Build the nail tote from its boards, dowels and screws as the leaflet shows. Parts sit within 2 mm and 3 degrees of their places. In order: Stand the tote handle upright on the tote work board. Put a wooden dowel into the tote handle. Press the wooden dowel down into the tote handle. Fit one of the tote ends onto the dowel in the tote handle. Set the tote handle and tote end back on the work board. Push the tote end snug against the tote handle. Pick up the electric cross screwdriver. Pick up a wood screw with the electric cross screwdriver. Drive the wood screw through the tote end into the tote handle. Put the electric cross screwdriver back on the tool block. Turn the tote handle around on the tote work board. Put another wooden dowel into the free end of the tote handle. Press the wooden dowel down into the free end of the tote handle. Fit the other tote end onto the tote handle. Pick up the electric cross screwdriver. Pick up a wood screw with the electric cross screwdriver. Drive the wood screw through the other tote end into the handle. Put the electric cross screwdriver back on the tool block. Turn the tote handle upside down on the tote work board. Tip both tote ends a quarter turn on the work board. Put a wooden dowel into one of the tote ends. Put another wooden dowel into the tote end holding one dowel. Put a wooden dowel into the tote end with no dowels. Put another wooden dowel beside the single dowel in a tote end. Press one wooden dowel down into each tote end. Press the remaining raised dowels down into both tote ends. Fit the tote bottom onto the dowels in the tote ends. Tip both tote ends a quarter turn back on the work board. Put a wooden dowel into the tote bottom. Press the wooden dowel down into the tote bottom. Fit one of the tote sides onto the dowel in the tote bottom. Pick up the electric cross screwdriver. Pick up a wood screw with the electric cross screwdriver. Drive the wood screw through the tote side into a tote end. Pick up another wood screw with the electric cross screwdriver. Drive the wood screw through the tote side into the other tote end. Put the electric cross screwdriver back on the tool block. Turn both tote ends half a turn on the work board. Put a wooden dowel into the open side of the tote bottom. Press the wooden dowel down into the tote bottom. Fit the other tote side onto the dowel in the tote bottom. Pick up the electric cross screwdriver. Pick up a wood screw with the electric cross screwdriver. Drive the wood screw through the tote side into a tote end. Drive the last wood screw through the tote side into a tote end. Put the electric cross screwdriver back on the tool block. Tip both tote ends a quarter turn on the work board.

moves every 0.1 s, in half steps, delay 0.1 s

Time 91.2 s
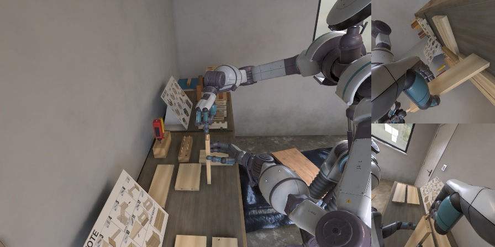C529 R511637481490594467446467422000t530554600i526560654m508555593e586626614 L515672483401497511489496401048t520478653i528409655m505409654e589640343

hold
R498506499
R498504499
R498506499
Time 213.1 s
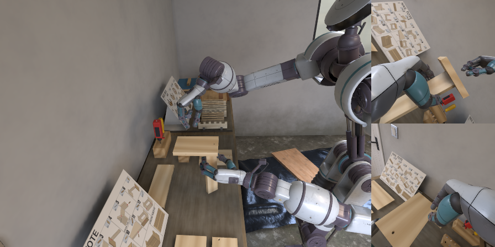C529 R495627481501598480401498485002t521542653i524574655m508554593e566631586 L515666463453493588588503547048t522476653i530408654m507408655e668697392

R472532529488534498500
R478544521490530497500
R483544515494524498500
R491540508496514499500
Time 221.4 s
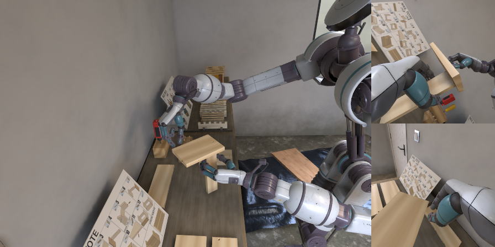C529 R478640469514596475412500452002t521542653i524574655m508554593e562634575 L515666462453492588588503547048t522476653i530408654m507408655e668697391

R477480551504510501500t500495500i499505499
R473494563507514501500t500492500i499508500e506480533
R472508570507516501500t500489500i498511500
R472508573509516502500t500488500i498512500
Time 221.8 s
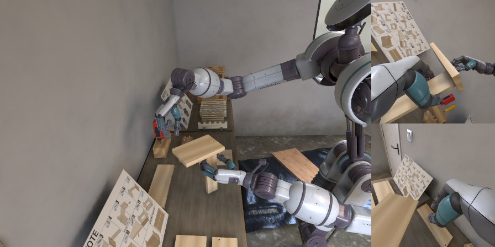C529 R473636479512596476409501458008t521538653i523579655m509554593e563630580 L515666462453492588588503547048t522476653i530407654m507408655e668697391

R472510573509516502500t500488500i498512500
R472510570509516502500t500488500i499511500
R471510571509516502500t500488500i499511500
R472510570509516502500t500488500i500511500
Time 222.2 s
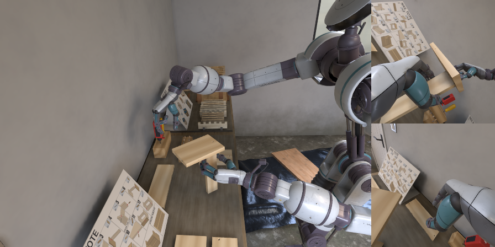C529 R468638493509598480405502468030t521523653i521593655m509554593e565628586 L515666462453492588588503547048t522476653i530407654m507408655e668697391

R471510571509516502500t500489500i500511500
R472512570509516502500t500489500i500511500
R471510571509516502500
R471512571509516502500e510488526
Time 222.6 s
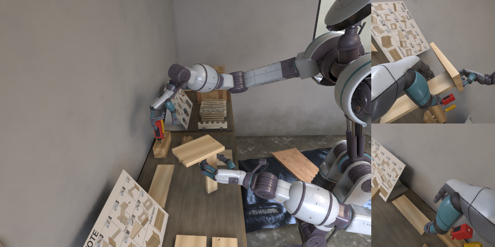C529 R462639508506599485402502479051t521510653i521607655m509554593e567627591 L515666462453492588588503547048t522476653i530407654m507408655e668697391

R471510571509516502500e508486525
R472512570509516502500e509488520
R474512571509516502500
R472512570509516502500
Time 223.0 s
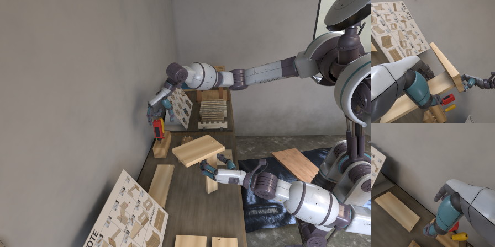C529 R457641523503599490400502490057t521505653i521611655m509554593e569625596 L515666462453492588588503547048t522476653i530407654m507408655e668697391

R472512570509516502500
R472512570509516502500
R471510571509516502500
R472514567507516501500
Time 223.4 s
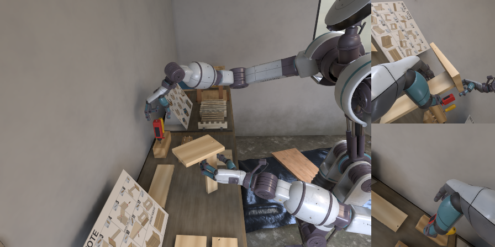C529 R451643537501600495400501501057t521505653i521611655m509554593e570623598 L515666462453492588588503547048t522476653i530408654m507408655e668697391

R475520557506514502500
R482528542506510502500
R490528525
R495524509e505502507
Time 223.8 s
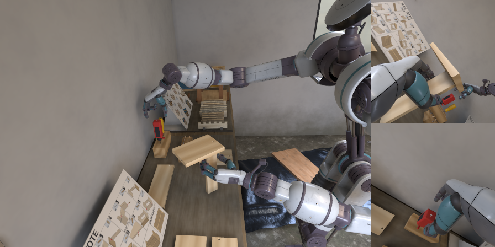C529 R447647549500600499401501511057t521505653i521611655m509554593e571623599 L515666463453492588588503547048t522476653i530407654m507408655e668697391

R497514503e503500505
hold
hold
hold
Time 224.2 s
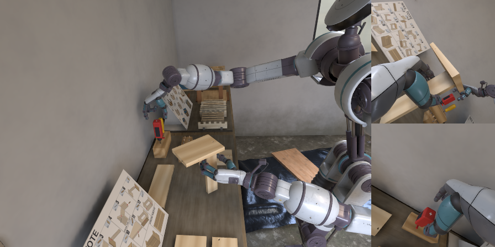C529 R446650550500600500401500511057t521505653i521611655m509554593e571623600 L515666462453492588588503547048t522476653i530408654m507408655e668697391

hold
hold
hold
Rt500498500i501503500m500500504
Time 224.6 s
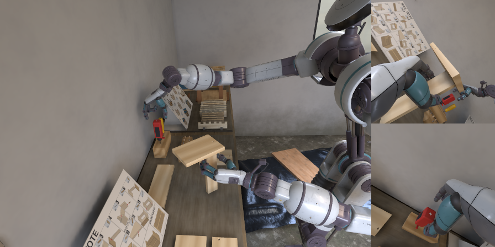C529 R446650550500600500401500511057t521505653i521611655m509554593e571623600 L515666462453492588588503547048t522476653i530408654m507408655e668697391

Rt500493501i503509501m499505524
Rt500486500i506512500m497531551
Rt501484498i508515498m497559554
Rt501488498m498569536
